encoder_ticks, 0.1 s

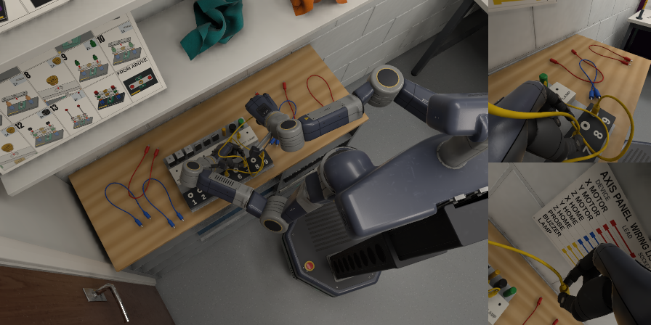R joints -48 90 -88 51 35 -89 70, 391 333 316, 33 -12 -94, 88 41 25, 2, tips 16 35 124, 17 58 126, 6 45 63, -10 43 56, -22 42 51. L joints 84 32 -38 65 71 -109 -48, 334 400 95, -26 -61 -75, -92 39 0, 12, tips 15 -28 124, 16 -65 125, 6 -43 74, -10 -40 66, -21 -40 59. Torso joints 639. Base. Camera -116 538 1444, 31 -10 -95, -30 -96 1
1497,3070,1050,2625,2446,1031,2847,2,16,35,124,17,58,126,6,45,63,-10,43,56,-22,42,51,2998,2411,1613,2790,2851,804,1505,12,15,-28,124,16,-65,125,6,-43,74,-10,-40,66,-21,-40,59,639,0,0,2048

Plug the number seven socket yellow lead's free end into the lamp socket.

1562,3025,1071,2670,2445,1105,2916,0,18,52,117,19,42,119,6,45,63,-10,43,56,-22,42,51,3001,2423,1630,2807,2866,792,1545,11,15,-28,124,15,-66,125,6,-43,74,-10,-40,66,-22,-40,59,638,0,0,2048
